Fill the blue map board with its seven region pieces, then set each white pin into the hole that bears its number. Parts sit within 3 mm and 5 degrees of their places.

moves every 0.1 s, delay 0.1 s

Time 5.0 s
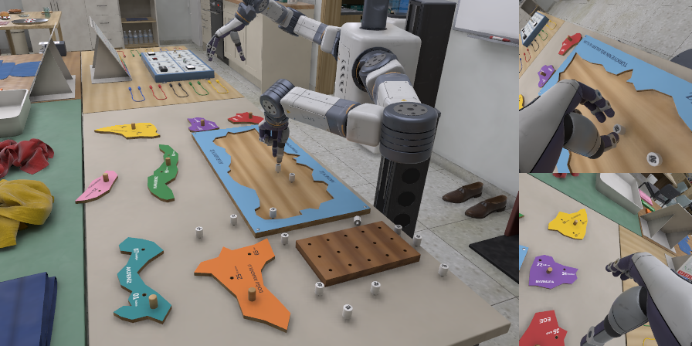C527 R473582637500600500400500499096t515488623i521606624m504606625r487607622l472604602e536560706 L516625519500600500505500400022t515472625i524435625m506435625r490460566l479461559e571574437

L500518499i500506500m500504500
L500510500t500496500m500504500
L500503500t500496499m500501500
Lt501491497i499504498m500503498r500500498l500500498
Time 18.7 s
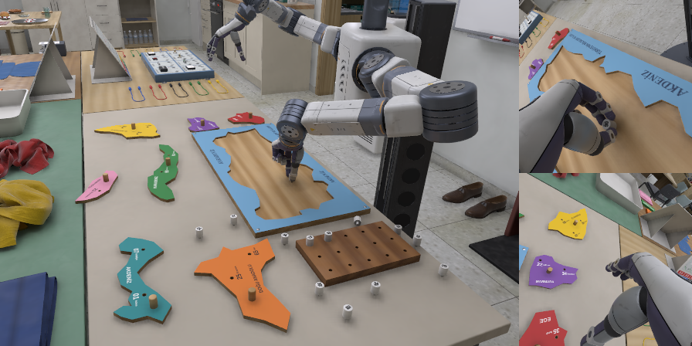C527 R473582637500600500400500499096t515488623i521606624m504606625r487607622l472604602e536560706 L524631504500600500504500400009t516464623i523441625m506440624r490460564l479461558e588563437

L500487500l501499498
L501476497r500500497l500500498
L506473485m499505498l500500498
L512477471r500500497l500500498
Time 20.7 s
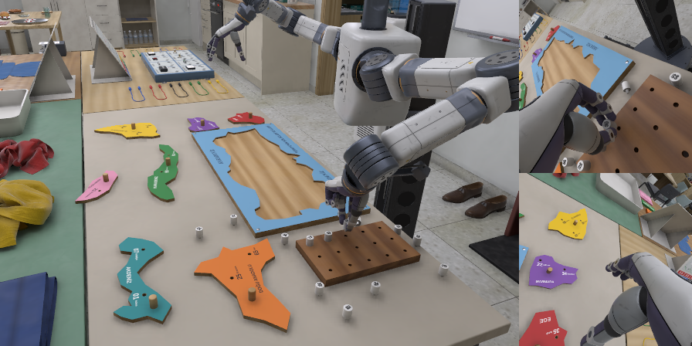C527 R473582637500600500400500499096t515488623i521606624m504606625r487607622l472604602e536560706 L549626440497600501505501400008t515464624i524443625m506441625r490457556l478459551e616552446

L499501500
L499504500501500500500t500492498i499503499
L499508500502500500500t500493498m500504499
L500511500t500494498i499502499m500503499
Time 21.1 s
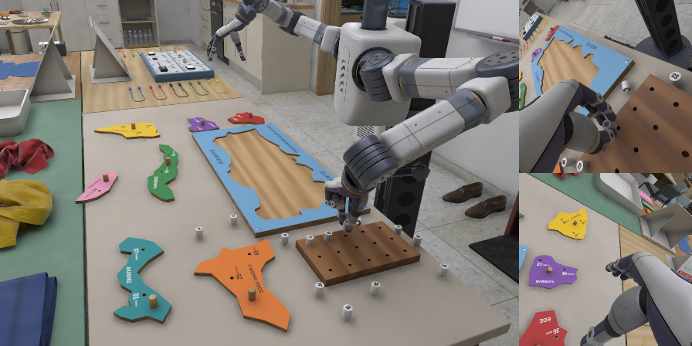C527 R473582637500600500400500499096t515488623i521606624m504606625r487607622l472604602e536560706 L549627440497600501505501400008t515465624i524443625m506441625r490457556l478459551e616552446

L500511500t500495498r500500501
L500506500t500496498r500501502l501500501
L500502500
Lt501492498i499503499m500504498
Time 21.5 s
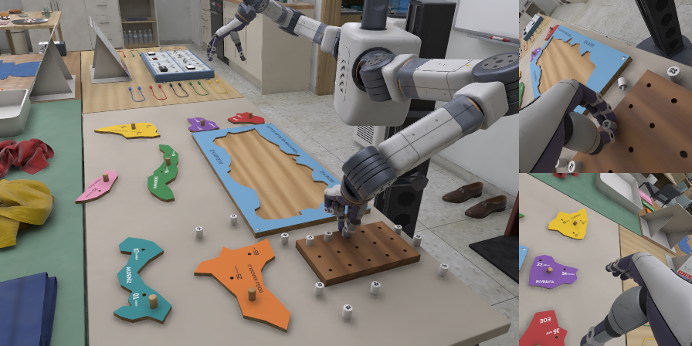C527 R473582637500600500400500499096t515488623i521606624m504606625r487607622l472604602e536560706 L549631440497600503505503400009t515465624i524442625m506441625r490457557l478459551e615553445

Lt501489497i499505498m500506497r500499500
Lt501491498i499504499m500504498
Lt500498499i500501499m500501499r500500499
L500499500t500502500i500499500m500499500r500501500
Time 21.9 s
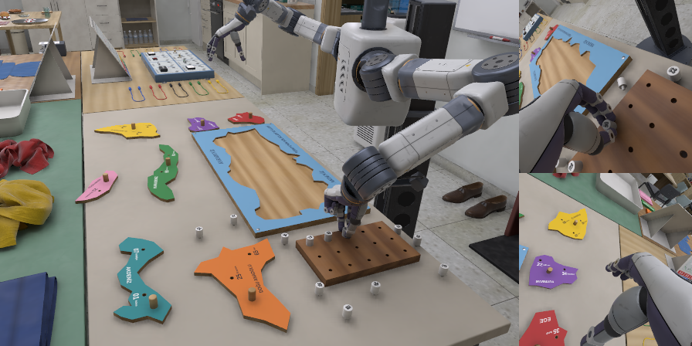C527 R473582637500600500400500499096t515488623i521606624m504606625r487607622l472604602e536560706 L549631440497600503505503400008t515465624i523443625m506441625r490457558l479459552e615553445

L500498500t500504500i500497500m500497500
L500498500t500505500i500495500m500495500
L500494500t500504500i500495500
L500491500i500495500m500496500r500500502l500501502
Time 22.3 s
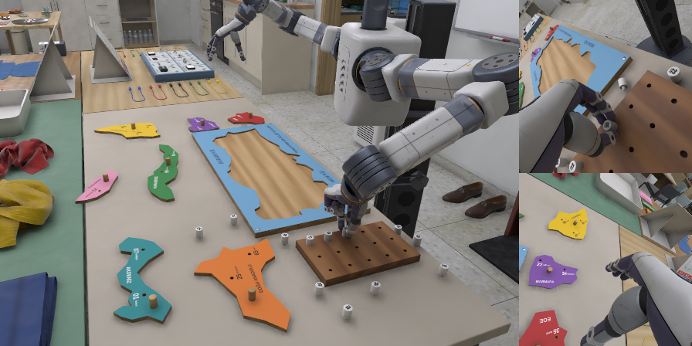C527 R473582637500600500400500499096t515488623i521606624m504606625r487607622l472604602e536560706 L549630440497600503505503400015t515469624i523440625m506438625r490458558l479459552e615553445

L500493500r500500504l500502503
Lt500501500r500501503l501503503
Ll501502503
L500500500r500500502l501501503
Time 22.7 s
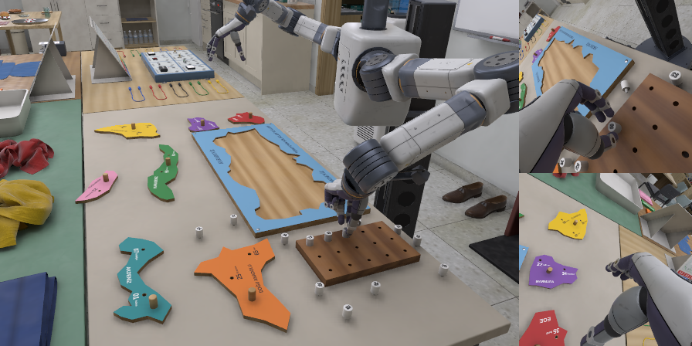C527 R473582637500600500400500499096t515488623i521606624m504606625r487607622l472604602e536560706 L549628440497600503505503400022t515471624i523435625m506434625r490459561l479461555e616552445

Lr500500502l500500502
Le504509500
Lr500500502l500500501e505517499
Ll500500501e505519499
Lr500500502l500500501e506519500
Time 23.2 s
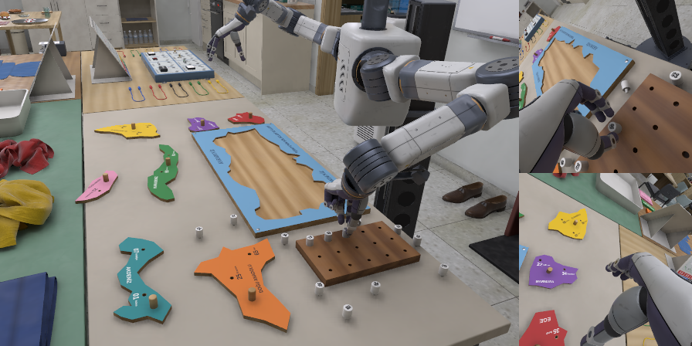C527 R473582637500600500400500499096t515488623i521606624m504606625r487607622l472604602e536560706 L549628440497600503505503400022t515472624i523435625m506434625r490459563l479462558e617556445

Ll500499501e505520500
Lr500501502e504520500
Le503520500
Le502517500
